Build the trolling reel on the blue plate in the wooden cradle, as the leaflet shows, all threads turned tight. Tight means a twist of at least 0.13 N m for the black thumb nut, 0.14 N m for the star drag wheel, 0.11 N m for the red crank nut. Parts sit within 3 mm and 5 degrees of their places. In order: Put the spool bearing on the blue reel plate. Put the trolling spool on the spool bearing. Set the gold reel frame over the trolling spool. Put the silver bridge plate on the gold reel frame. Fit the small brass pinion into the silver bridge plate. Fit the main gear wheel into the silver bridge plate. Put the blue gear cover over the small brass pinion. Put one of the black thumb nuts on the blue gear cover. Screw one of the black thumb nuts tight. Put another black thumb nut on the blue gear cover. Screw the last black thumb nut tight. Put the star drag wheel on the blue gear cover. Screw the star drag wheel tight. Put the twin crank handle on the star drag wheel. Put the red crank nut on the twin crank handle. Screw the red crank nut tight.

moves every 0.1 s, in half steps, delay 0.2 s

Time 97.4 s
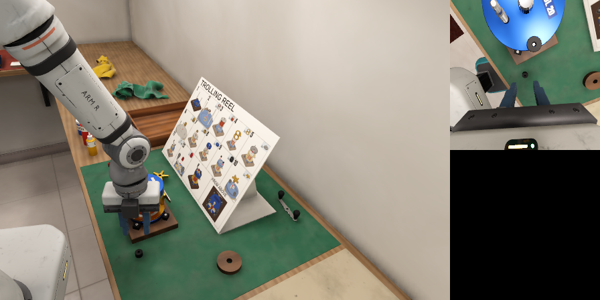C533 R459641372499600500598501517034e425503339

R498522499500494500500
R500510500
hold
hold
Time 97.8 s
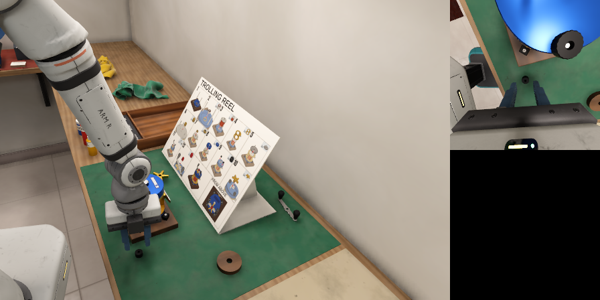C533 R459651372500600500594500534034e432507346

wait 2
R502516501
R502534501
R502540501
R500530500500500500491
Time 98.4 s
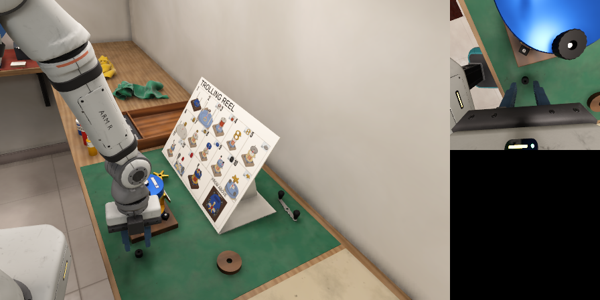C533 R459652372500600500594500534034e433507347

R498518499
hold
R500502500
hold
